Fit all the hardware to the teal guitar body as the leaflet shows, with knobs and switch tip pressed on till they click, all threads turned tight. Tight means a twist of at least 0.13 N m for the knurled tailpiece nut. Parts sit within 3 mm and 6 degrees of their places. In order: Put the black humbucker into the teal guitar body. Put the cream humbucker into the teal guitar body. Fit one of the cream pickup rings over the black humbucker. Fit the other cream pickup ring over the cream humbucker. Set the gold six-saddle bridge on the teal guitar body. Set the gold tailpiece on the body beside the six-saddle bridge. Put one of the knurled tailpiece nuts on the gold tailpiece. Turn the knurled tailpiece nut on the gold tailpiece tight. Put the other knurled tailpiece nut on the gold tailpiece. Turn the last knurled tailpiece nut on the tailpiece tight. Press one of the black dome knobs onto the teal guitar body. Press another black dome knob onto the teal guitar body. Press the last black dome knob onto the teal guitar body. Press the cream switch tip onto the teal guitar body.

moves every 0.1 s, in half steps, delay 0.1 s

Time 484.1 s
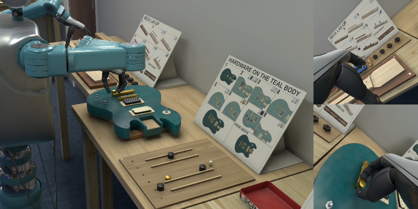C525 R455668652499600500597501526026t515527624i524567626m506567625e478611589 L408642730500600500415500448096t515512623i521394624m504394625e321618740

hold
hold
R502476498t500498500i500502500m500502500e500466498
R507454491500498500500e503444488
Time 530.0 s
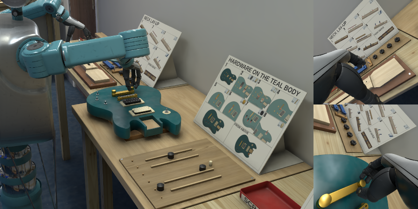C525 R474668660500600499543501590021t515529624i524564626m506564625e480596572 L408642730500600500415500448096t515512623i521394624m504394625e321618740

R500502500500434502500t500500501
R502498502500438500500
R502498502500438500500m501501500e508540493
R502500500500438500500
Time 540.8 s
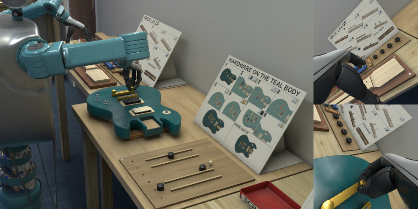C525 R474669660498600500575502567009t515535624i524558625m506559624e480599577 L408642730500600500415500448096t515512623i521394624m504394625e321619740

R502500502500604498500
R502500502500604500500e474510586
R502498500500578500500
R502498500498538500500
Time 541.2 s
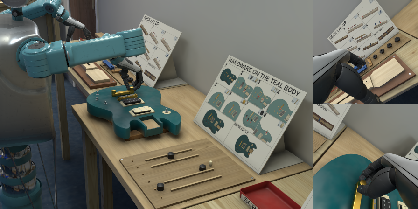C525 R474669661499600501600501504009t514535624i524558625m506559624e476601593 L408643730500600500415500448096t515512623i521394624m504394625e321619740

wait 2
Ri499494498m500496499
Rt501507498i499497499m500498499
Rt500499500i500501500m500500499
R502500500500498500500m500501500
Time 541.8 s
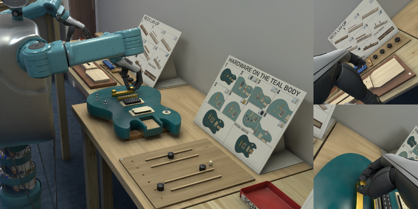C525 R474669661499600501600501499010t514534624i524558625m506559625e475601595 L408642730500600500415500448096t515512623i521394624m504394625e321618740

R502500500500492500500t500499500i500502500m500502500
R502500500500458500500t500499500i500502500m500503500
R502500500500420500500t501498500i500504500m500504500e522486436
R502500498500400500500t501496500i500505500m500504501
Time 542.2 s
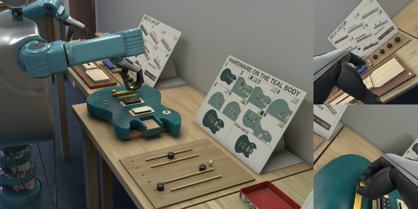C525 R474669661499600501596501528016t514530625i524561625m506562624e478600588 L408642730500600500415500448096t515512623i521394624m504394625e321618740

R500502496498396502500t501497499
R500502498498394502500e515492421
R500500500500396502500t501500500i500501500
R500500500502410502500e501480460
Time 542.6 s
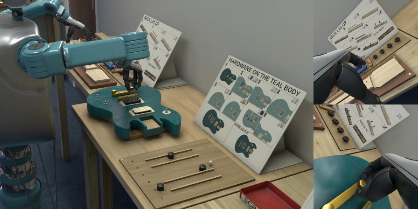C525 R474669660499600498558502582022t515528624i524565625m506565625e480598575 L408643730500600500415500448096t515512623i521394624m504394625e321618740

R500500500502424502500m501501500
R500498500500432500500
R502500502500434500500
R502498504502436500500e507548491
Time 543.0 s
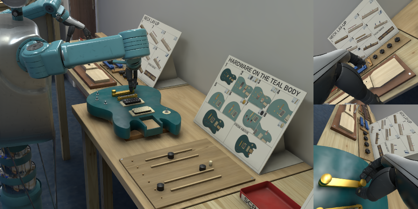C525 R474669660500600498500502600022t515528624i524565625m507565625e481596569 L408642730500600500415500448096t515512623i521394624m504394625e321618740

R500500502502434502500e508576497
R500502498500424500500e503582514
R500500500500412500500
R500502502500402500500
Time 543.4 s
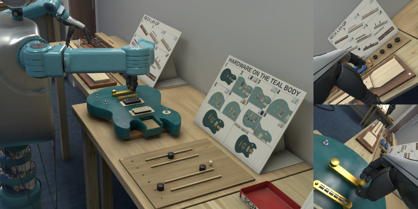C525 R474669660500600498455501589022t515528624i524565625m507565625e482608570 L408642730500600500415500448096t515512623i521394624m504394625e321618740

R500500502500396500500
R500500502500396498500
R498500502500396498500e463498611
R498502500498396498500e454484615
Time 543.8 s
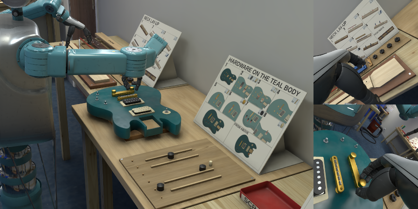C525 R474669661500600500403500525022t515528624i524565625m507565625e477615592 L408642730500600500415500448096t515512623i521394624m504394625e321618740

R500500500498396496500
R502500500498422496500
R502500500498462496500
hold
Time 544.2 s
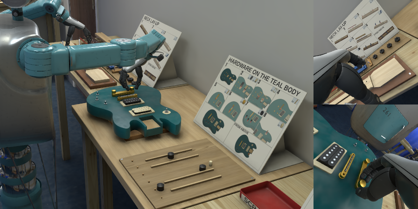C525 R474669661500600500404500472022t515528624i524565625m507565625e468614609 L408642730500600500415500448096t515512623i521394624m504394625e321619740

hold
Rt500501500m500499500
R500498502500502500500t500505500i500495500m500495500
R500498502
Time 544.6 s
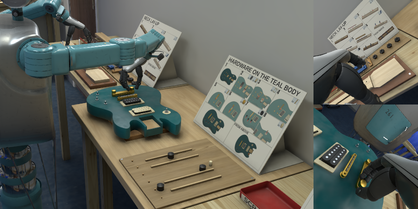C525 R474668661501600500404501472020t515530624i524564625m507564625e468614609 L408642730500600500415500448096t515512623i521394624m504394625e321619740

Rt500505500i500495500m500495500
Rt500504500i500495500m500494500
Rt500502500i500499500m500499500
R500500500500508500500t500505498i499497499m499497498
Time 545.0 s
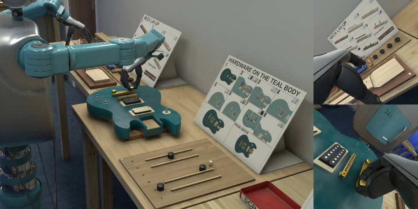C525 R474668661501600500404501472012t516533625i524560626m507560626e468614609 L408642730500600500415500448096t515512623i521394624m504394625e321619740

R502502500500542500500t501510496i499495498m499495497
R502502500500580500500t501514495i498493497m499493496e549500419
R502500498502598500500
R500498498502604500500i498492497
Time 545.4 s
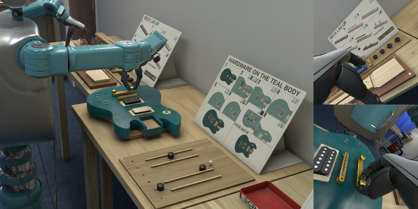C525 R474669661502600499402502520009t515536623i524560625m506559625e476614594 L408642730500600500415500448096t515512623i521394624m504394625e321618740

R500498500502606502500m500494498e537492391
R500498500502604502500
R500498500502602502500
R500498502502600500500e510448435
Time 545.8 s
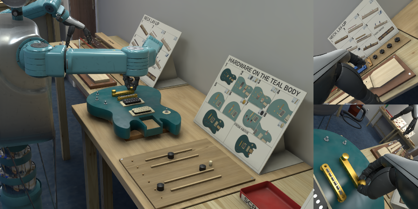C525 R474669660501600498443502582009t515535624i524559625m506558625e481611573 L408642730500600500415500448096t515512623i521394624m504394625e321618740

R500498500502588500500
R500498500502574502500e497436484
R500498500502568502500e495452492
R500498500500570502500e498482498
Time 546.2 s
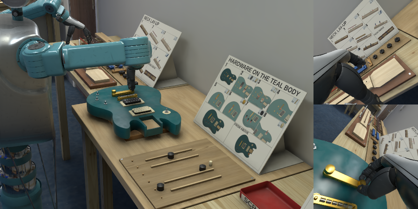C525 R474669660500600499491501600009t515535624i524559625m506558625e481601568 L408642730500600500415500448096t515512623i521394624m504394625e321618740

R500498502500572502500
R500498502500576500500
R500498502500588500500
R500498502502598500500
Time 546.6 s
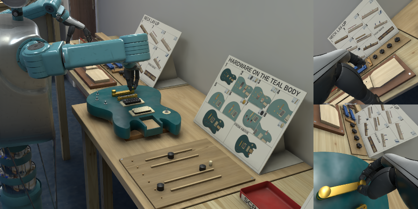C525 R474669660499600499552502585009t515535624i524559625m506558625e481599572 L408642730500600500415500448096t515512623i521394624m504394625e321619740

R500498502502604500500e489504571
R500498502502606500500
R502498504500606498500
R500498502498598500500e471510584
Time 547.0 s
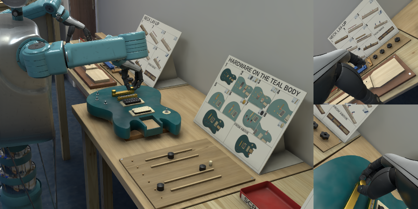C525 R474669660499600501597501526009t514534624i524558625m506558625e478602588 L408642730500600500415500448096t515512623i521394624m504394625e321618740

R500498502500562500500
Rt504514496i499495499m500495498
R500498500500504500500
hold
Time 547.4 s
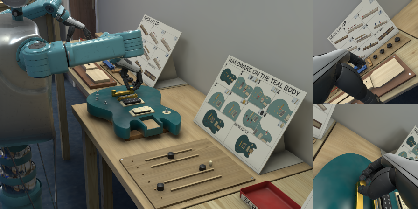C525 R474669661500600501600500498009t513535624i524558625m506559625e476602595 L408642730500600500415500448096t515512623i521394624m504394625e321618740

R502498500t503510497i499496498m500496498
Rt501503499i500498499m500498499
Rt500499500i500501500m500501500
Rt500499500
R500498500500492500500t500499500i500502500m500502500
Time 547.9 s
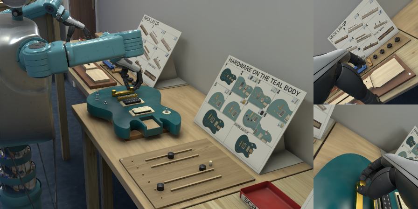C525 R474668661500600501600500498012t513533624i524559625m506559625e476602595 L408642730500600500415500448096t515512623i521394624m504394625e321618740

R500500500498456500500t500498500i500503500m500503500
R502502500498420500500t501496500i500505500m500505500
R502502498500402502500t502496500m500505500e525486418
R500500498500396502500t502496500i500503500m500503500
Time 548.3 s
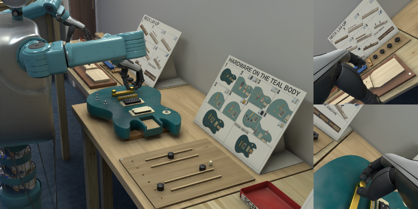C525 R474668661499600500593501537019t513530624i524563625m506564625e478601588 L408642730500600500415500448096t515512623i521394624m504394625e321618740

R498500498500396500500t501499500
R500500498500398500500i500501500e509494431
R500500498500410502500e501476458
R502500500500422502500
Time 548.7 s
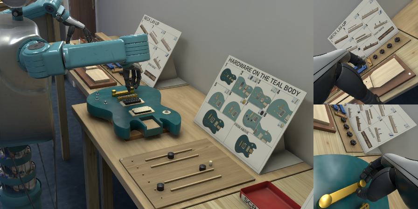C525 R474668660500600499537502593023t515528624i524565625m506566625e481598570 L408642730500600500415500448096t515512623i521394624m504394625e321618740

R502500502500430502500
R502500502502432502500
R502500502502434500500e504526498
R502502500500432500500
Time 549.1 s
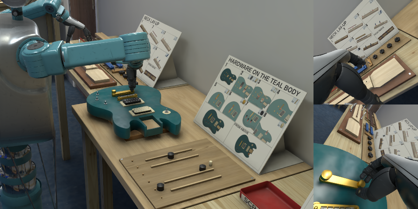C525 R474668660500600499488501599023t515528624i524565625m506566625e481599568 L408642730500600500415500448096t515512623i521394624m504394625e321618740

R500500500500424500500
R498500500500418500500e499546538
R498500500500410500500
R498500502500402500500
